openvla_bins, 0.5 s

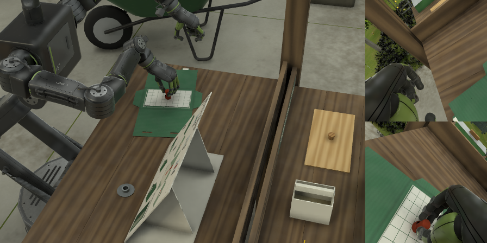R -58 -120 1990, 3 76 65, 100 3 -9, 10, tips 15 34 124, 21 58 125, 4 60 125, -12 55 122, -27 56 109. L 26 -312 2052, 4 76 65, -98 -10 17, 27, tips 17 -18 107, 16 -76 108, 6 -44 74, -10 -40 66, -22 -39 59. Base. Camera 1248, -4 -76 -65

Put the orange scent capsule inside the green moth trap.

126 129 129 128 128 128 45 128 119 130 128 135 129 128 134 129 128 131 128 128 132 128 128 128 128 128 128 128 72 128 128 128 128 128 128 128 128 128 128 128 128 128 128 128 128 128 128
